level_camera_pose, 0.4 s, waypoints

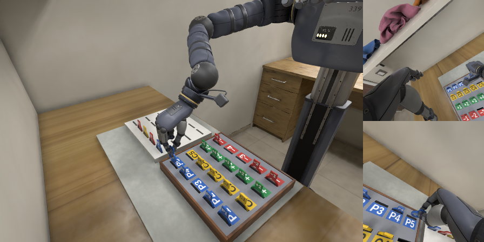R -37 358 426, -5 100 -3, -88 -6 -47, 0, tips 15 40 124, 16 55 125, 7 45 64, -10 42 58, -21 41 52. L 181 -3 311, 0 100 0, 78 0 63, 96, tips 15 12 123, 21 -106 124, 4 -106 125, -13 -107 122, -28 -104 102. Base. Camera 1325, -1 53 85, 100 3 0
R491590356495600497412494453000t500500500i500500500m500500500r500500500l500500500 L545499328500600500578500563096t500500500i500500500m500500500r500500500l500500500 B500500500

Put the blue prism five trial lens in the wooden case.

R491591357495600497412494453001t501508497i501492497l501499501
